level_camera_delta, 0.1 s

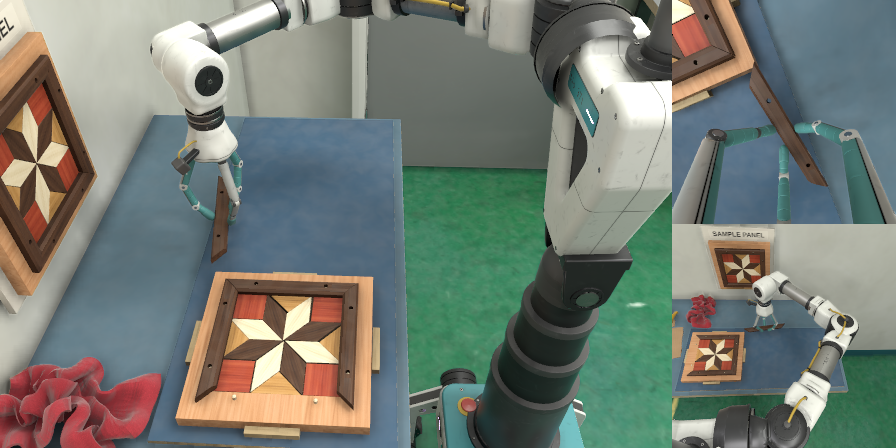R -219 738 792, 0 100 0, -57 0 82, 31, tips 0 -20 199, 21 12 200, -18 10 199. Base. Camera 799, -1 70 72, 100 2 0

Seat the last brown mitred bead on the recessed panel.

R517488448500477500485t500503500i493494498m503499499 B500500500
